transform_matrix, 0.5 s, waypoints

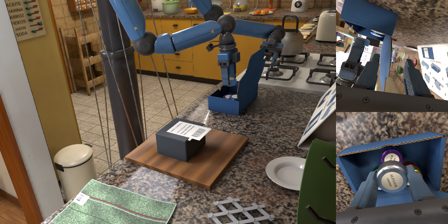R 454 30 103, 7 0 -100, 2 100 0, 52. L 544 224 128, 6 -92 -39, 99 12 -12, 44. Base. Camera 921 -1085 542, -52 74 -43, 83 55 -8
right matrix: -0.997 0.021 0.069 0.454 0.021 1.000 -0.001 0.030 -0.069 0.000 -0.998 0.103; gripper: 0.052
left matrix: -0.151 0.986 0.064 0.544 0.376 0.117 -0.919 0.224 -0.914 -0.115 -0.389 0.128; gripper: 0.044
base: 0.000 0.000 0.000

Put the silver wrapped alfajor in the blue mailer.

right matrix: -0.998 0.028 0.064 0.453 0.028 1.000 -0.001 0.030 -0.064 0.001 -0.998 0.060; gripper: 0.051
left matrix: -0.151 0.986 0.064 0.544 0.376 0.117 -0.919 0.225 -0.914 -0.115 -0.389 0.127
